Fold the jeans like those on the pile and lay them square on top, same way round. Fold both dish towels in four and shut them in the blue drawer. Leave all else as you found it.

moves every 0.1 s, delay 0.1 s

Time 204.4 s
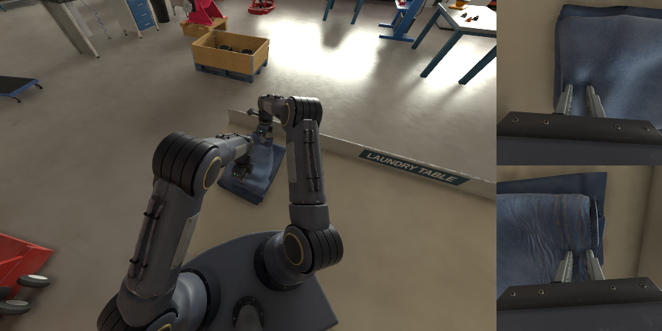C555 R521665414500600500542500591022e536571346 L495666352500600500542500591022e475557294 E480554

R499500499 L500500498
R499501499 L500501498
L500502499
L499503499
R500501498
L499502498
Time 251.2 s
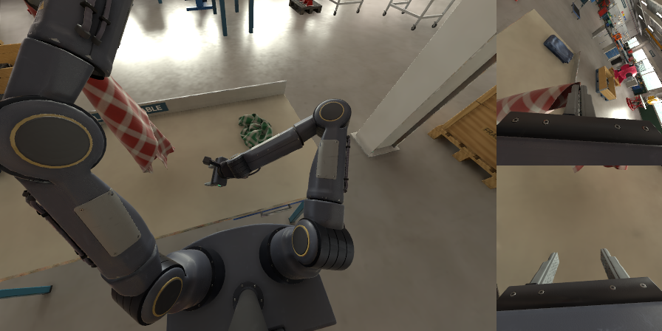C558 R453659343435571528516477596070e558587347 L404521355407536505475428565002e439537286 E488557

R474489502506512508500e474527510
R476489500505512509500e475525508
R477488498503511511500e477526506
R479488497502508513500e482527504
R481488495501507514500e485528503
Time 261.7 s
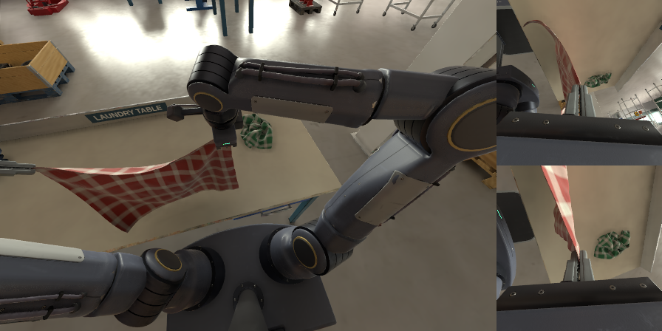C558 R484589332493594534480466592002e565533294 L366588306550577539479466592002e408536251 E488557

L502499499
hold
hold
hold
hold
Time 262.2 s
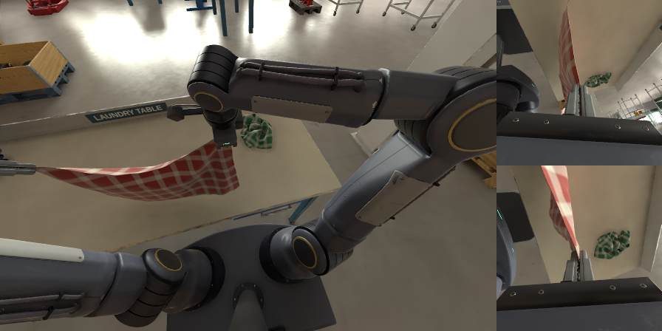C558 R484589332493594534480466592002e565533294 L366588306550577539479466592002e408536251 E488557

hold
hold
hold
hold
R502499499 L503499499 B500501500
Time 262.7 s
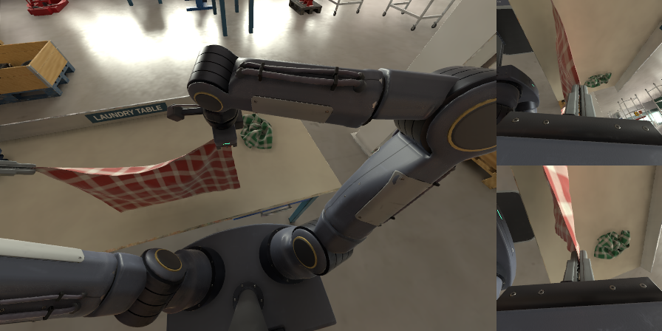C558 R484589332493594534480466592002e565533294 L366588306550577539479466592002e408536251 E488557

R504499499 L504499499 B500502500
R505499499 L505499499 B500503500
R506499499 L505499499 B501504500
R507500500 L507499499 B501506500
R508500500 L508499500 B501507500
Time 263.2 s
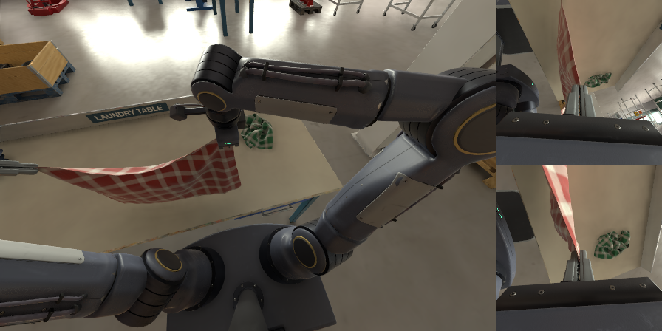C558 R486589332493594534480466592002e566532292 L368588306550577540479466592002e409536250 E488557

R509499500 L509499500 B501508500
R510499499 L510499500 B501509500
R511499500 L511499500 B501510500
R512499500 L512499500 B501511500
R513499500 L512499500 B501511501
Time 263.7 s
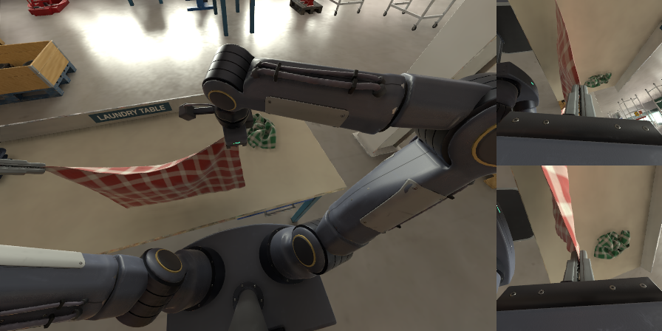C558 R491589332493594534480466592002e569532287 L373589307550577539479466592002e412534247 E488557

R514499500 L514499500 B501513501
R514499500 L514499500 B501513500
R515500500 L515499500 B502514500
R517500501 L516499501500501500500 B502515500
R517499501 L517499501 B502516500
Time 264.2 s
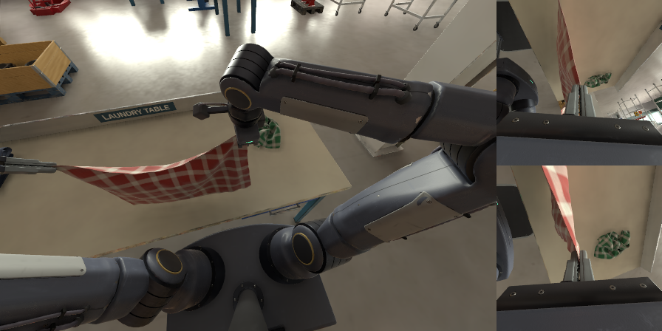C558 R498589333493594534480466592002e573531279 L380588307550577539480466592002e416532243 E488557

R517499500 L516499501 B501516500
R518499500500501500500 L518498501 B502517500
R518500500 L518498501 B502517500
R518499501 L518499501 B502517500
R519500502 L519500501 B501517501
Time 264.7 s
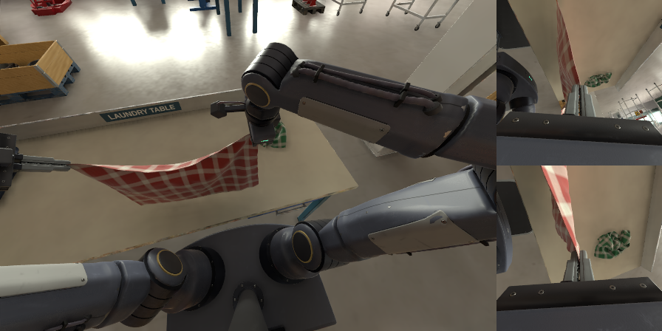C558 R507589334493594533481466592002e575531269 L388588308550577539480466592002e421531239 E488557

R519499501 L519499501 B502518501
R520499500 L519499501 B502518500
R519499501 L518499501 B502518500
R518500501 L518500501 B502518500
R519500501 L520499501 B502519501
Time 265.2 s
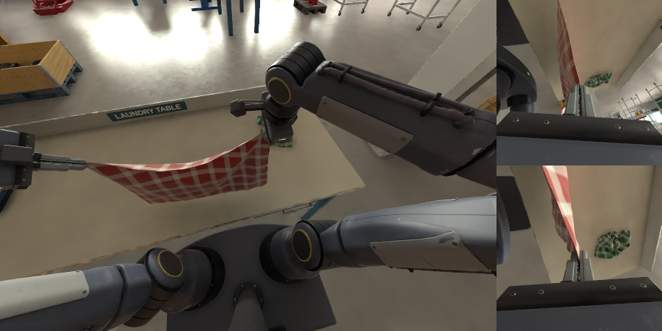C558 R516589335493594533480466592002e576532260 L397588310550577539480466592002e424530234 E488557

R518499501 L518499501 B502518500
R518499501 L518499501 B502517500
R519500500 L518499501 B502517500
R519500501 L518499502 B502517501
R517499501 L516499501 B501517500
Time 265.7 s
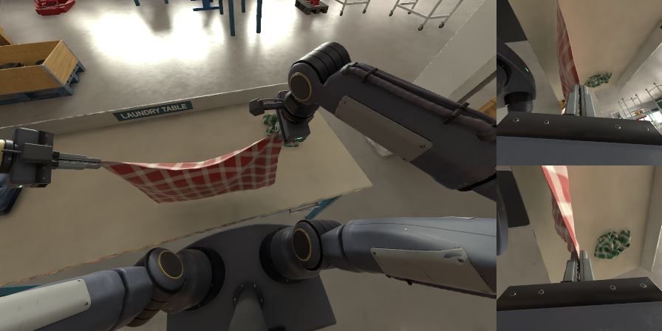C558 R525589336493594534481466592002e576533253 L406588311550577539480466592002e428530230 E488557

R515499501 L516499501 B501516500
R516500500 L517500501 B502515500
R516500500 L515499501 B502514501
R515500502 L514499501 B502513500
R514500501e496501493 L514499501 B501513500
